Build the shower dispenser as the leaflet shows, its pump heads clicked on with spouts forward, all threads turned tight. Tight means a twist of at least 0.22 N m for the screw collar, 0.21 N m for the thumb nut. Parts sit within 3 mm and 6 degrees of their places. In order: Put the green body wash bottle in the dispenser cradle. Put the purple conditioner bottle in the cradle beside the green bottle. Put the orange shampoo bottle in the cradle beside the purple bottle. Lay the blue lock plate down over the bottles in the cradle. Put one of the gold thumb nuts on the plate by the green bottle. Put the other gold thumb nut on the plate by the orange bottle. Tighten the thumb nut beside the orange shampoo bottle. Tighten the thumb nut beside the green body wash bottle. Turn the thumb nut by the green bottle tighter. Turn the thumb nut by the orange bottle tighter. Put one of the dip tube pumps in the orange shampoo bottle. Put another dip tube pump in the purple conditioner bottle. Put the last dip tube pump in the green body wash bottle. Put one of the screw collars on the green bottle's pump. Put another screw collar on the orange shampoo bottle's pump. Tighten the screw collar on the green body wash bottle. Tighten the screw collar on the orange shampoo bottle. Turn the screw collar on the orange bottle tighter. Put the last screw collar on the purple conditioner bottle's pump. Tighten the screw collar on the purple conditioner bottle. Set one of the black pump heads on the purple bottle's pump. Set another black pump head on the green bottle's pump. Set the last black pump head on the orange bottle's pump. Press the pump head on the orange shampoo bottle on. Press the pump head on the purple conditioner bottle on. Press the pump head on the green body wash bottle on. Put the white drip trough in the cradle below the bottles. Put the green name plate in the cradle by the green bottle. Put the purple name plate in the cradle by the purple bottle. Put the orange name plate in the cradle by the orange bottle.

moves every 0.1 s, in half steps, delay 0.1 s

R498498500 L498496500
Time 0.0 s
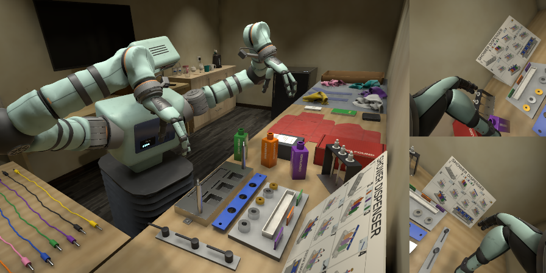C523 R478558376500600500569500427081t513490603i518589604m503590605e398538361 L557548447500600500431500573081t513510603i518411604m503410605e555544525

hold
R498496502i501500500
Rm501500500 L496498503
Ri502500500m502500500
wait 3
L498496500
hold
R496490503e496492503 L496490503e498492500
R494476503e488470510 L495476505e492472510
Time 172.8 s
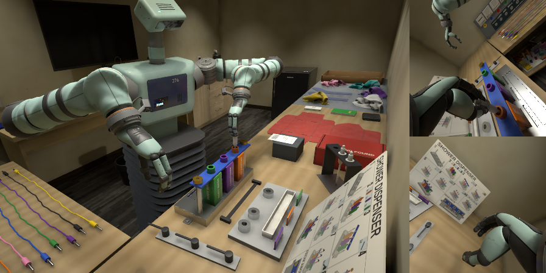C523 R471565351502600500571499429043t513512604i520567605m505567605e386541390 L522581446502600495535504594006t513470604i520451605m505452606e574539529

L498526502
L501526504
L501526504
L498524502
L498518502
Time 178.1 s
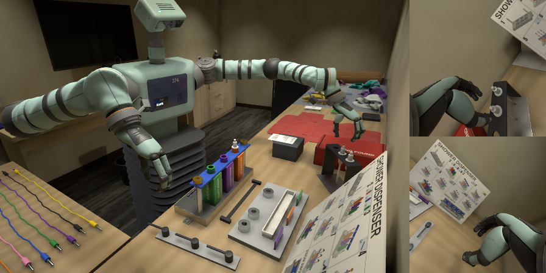C523 R471565351502600500571499429043t513512604i520567605m505567605e386541390 L613587434500600500432500573036t513485605i520436605m506436605e573540522

L498546498t500493500i500505500m500505500
L498540500t500494500i500506500m500505500
L498530502t500495500i500506500m500505500
L496518503t500495500i500506500m500505500
Lt500495500i500506500m500506500
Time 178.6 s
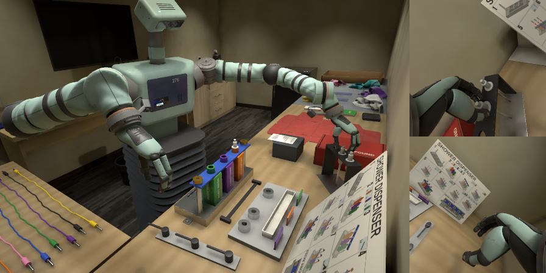C523 R471565351502600500571499429043t513512604i520567605m505567605e386541390 L612597433500600500432500573019t513476605i520445606m506444605e572545521

Lt500495500i500506500m500505500
L498498502t500495500i500506500m500506500
Lt500494500i500506500m500506500
Lt500499499i500506499m500501499
Lt500494498i500503499m500503498
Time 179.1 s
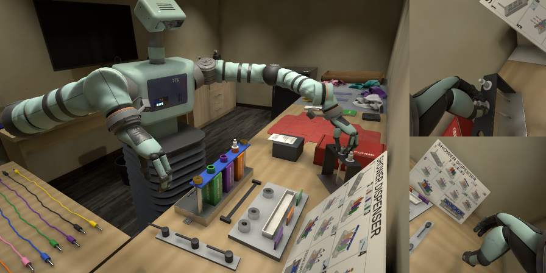C523 R471565351502600500571499429043t513512604i520567605m505567605e386541390 L612597433500600500432500573008t513471606i520453606m506450606e572546521

Lt501488496i499504498m499506497
L498494502t501483494i499505498m499508497
L498478502t501487495i499504498m499506497
L498460502t501488496m500507497
L498440502t500489496
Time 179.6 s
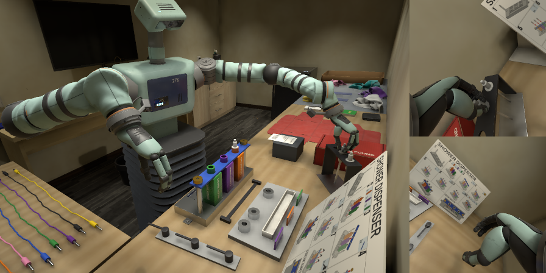C523 R471565351502600500571499429043t513512604i520567605m505567605e386541390 L612595433500600500432500573005t513469604i520453605m505449606e573545521

L498424502
L498410502e499458494
L498402502e497452493
L498396502
L494398503
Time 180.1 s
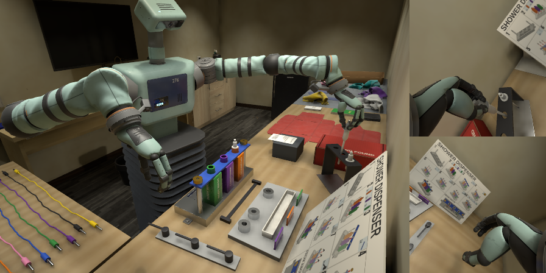C523 R471565351502600500571499429043t513512604i520567605m505567605e386541390 L612569433500600500432500573005t513469604i520453605m505449606e572532521

L476408500
L453424501
L427452500
L406478499i498505498
L398488499500502500500t500487495i498506498m500508496
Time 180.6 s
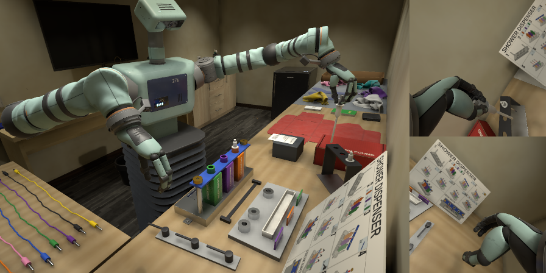C523 R471565351502600500571499429043t513512604i520567605m505567605e386541390 L600553433501600500432501573005t513469604i520453605m505449606e572524522

L398490497t501485495i498507498m500509496
L398490497500502502500t501485494i499507497
L396490497
L396490497500502502500
L396488497500504502500
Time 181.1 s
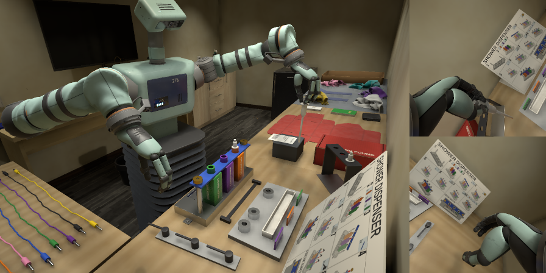C523 R471565351502600500571499429043t513512604i520567605m505567605e386541390 L571551432501600500433501574005t513469604i520454605m506450605e570519523

L398488499
L398490499500502502500
L398488497
L398488497500502502500
L398488499
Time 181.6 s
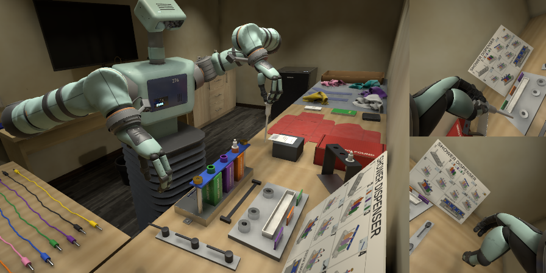C523 R471565351502600500571499429043t513512604i520567605m505567605e386541390 L543548430501600500434501575005t513469604i520454605m506450605e566511515

L398488499500502500500
L398488499500502500500
L402492500500502502500
L420508499
L441526501500502500500i498506498m499510495
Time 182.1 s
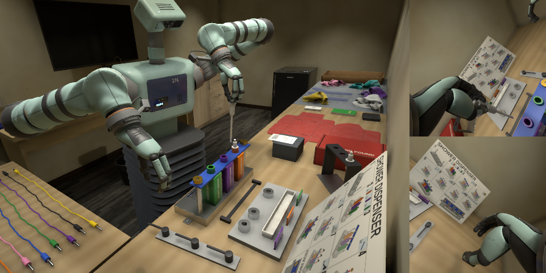C523 R471565351502600500571499429043t513512604i520567605m505567605e386541390 L515547429501600500435500576005t513469604i520454605m506450605e554501502

L470534504
L493534503
L501520504
L501504504498500502500
hold
